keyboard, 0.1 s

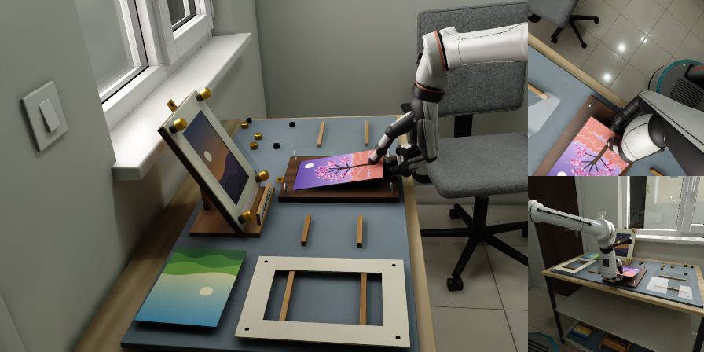R 213 568 1097, -78 60 16, 59 80 -11, 0, tips 21 56 176, 33 76 178, 8 76 178, -14 61 80, -31 60 72. Base. Camera 632, -5 47 88, 99 10 0

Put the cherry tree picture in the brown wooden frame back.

> d1 f1 l3
